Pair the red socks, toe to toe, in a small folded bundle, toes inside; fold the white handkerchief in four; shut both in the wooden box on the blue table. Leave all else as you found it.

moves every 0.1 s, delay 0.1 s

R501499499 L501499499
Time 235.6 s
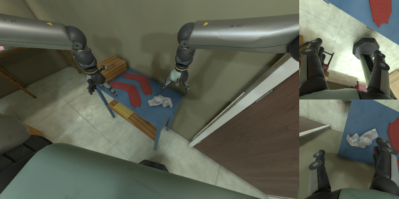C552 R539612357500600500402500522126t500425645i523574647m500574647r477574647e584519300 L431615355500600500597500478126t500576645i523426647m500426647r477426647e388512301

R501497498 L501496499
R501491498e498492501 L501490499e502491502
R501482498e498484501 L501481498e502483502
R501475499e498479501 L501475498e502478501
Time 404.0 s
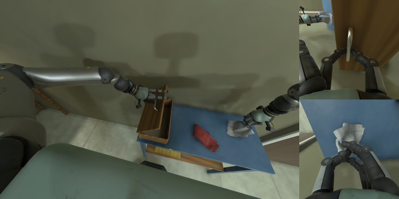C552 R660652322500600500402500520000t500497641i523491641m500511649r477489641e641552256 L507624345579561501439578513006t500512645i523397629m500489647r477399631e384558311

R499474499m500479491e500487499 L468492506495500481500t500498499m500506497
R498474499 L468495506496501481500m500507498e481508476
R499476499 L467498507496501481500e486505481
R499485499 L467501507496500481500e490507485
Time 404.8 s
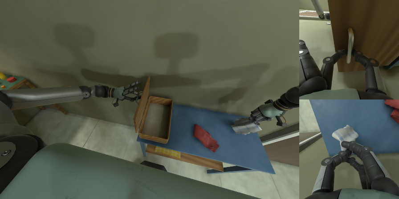C552 R660640322500600500402500520000t500498640i523490641m500511649r477488641e642546254 L481621351599511496489599502000t500511645i523397629m500495645r477399631e372566295

L493502500m500499500
R500499499 Lt500499500m500497501
Lm500496501
Lm500497501
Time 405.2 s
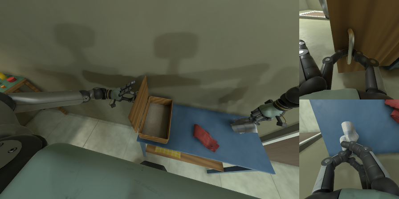C552 R660640322500600500402500520000t500498640i523490641m500511649r477488641e641546254 L479621351600507496493600502001t500511645i523397629m500493646r477399631e372567295

Lm500498501
hold
L500499498
hold
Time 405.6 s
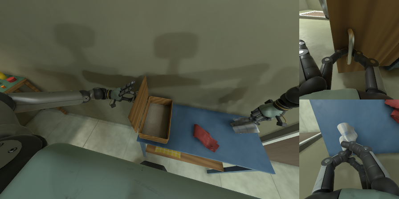C552 R661640322500600500402500520000t500498640i523490641m500511649r477488641e642546254 L480621351600507496493600502002t500511645i523397629m500491646r477399631e373567295

hold
Lt500500501
hold
hold
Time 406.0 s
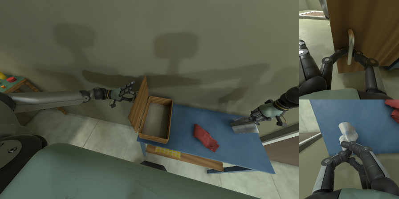C552 R660640322500600500402500520000t500498640i523490641m500511649r477488641e642546254 L480621351600507496493600502003t500511645i523397629m500490647r477399631e373567295

hold
Lt500500499
hold
hold
R495497500500498500500t500512493i500501500m500480491r500501500
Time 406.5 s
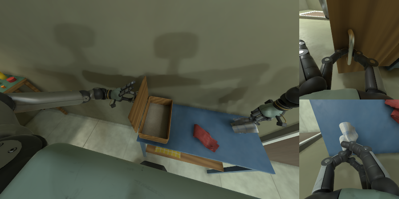C552 R660640322500600500402500520000t500498640i523490641m500511649r477488641e642546254 L480621351600507496493600502003t500511645i523397629m500491646r477399631e373567295

R489496502500496500500t500506497i500504502m500483493r500504502
R483494505500494500500t500503499i500506503m500485494r500505503
R479492506500493500500t500500501i500506503m500487495r500506503
R473490508501491500500t500498501i500505503m500488496r500505503
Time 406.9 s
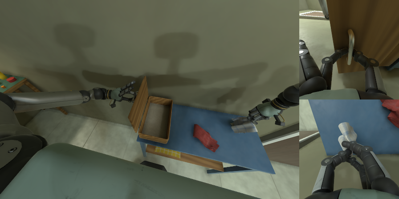C552 R655639324500600500401500514000t500498641i523494643m500511649r477492643e641545255 L480621351600507496493600502003t500511645i523397629m500491646r477399631e372567295

R468489510501489500500t500497501i500504502r500504502e496492508
R462487512500487500500t500497502i500503502m500489496r500503502e493486513
R458486513499485501500r500503501e491487517
R455485514500484501500t500498502i500502501m500491497e490490519
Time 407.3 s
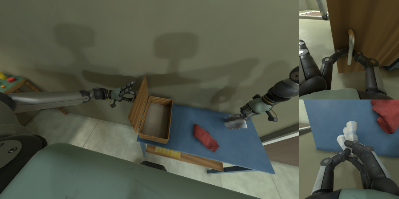C552 R641634329500600500400500496000t500494642i523498645m500510649r477496645e639540259 L480622351600507496493600502003t500511645i523397629m500491646r477399631e373567295

R455485514500484500500m500492497e489490519
R456486514500485500500e486485521
R455487514500485500500e484482522
R455488514500485500500e482485524
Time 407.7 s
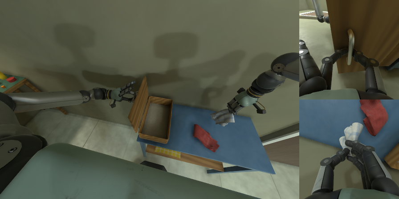C552 R621628335500600500404500473000t500492644i523500646m500508649r477498646e634534267 L480621351600507496493600502003t500511645i523397629m500491646r477399631e373567295

R456489514500485500500
R455491515500484501500
R456493515500485501500
R456495515500485500500
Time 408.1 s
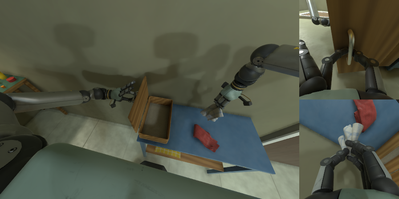C552 R602624342500600500413500451000t500491644i523500646m500508649r477498646e626530277 L480621351600507496493600502003t500511645i523397629m500491646r477399631e373567295

R456496515500486500500
R454497516500486501500e471494527
R455498516500486501500
R455498516501486500500
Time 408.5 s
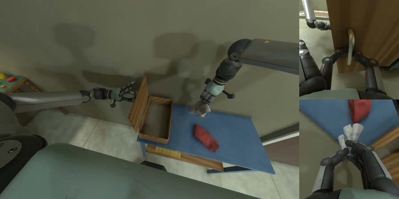C552 R583623349500600499425500434000t500491645i523500646m500508649r477498646e614528287 L480621351600507496493600502003t500511645i523397629m500491646r477399631e373567295

R455499515501486500500
R455499516501486500500
R456500515500486500500t500501499
R455500515500486500500
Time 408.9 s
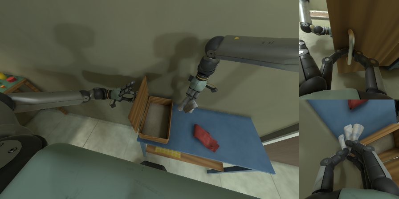C552 R563623356500600500440500420000t500491645i523500646m500507649r477498646e600528297 L480621351600507496493600502003t500511645i523397629m500491646r477399631e373567295

R455499515501486500500
R456499516501486501500e455500518
R456499515500486501500
R461499513501487500500
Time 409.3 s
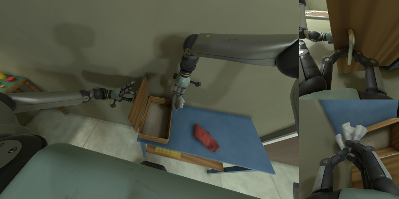C552 R543623363500600500459500409000t500490644i523500646m500507648r477498646e581528304 L480622351600507496493600502003t500511645i523397629m500491646r477399631e373567295

R465499512501489500500
R472499510501491500500
R477499507500492500500
R483499505500494500500t500502500
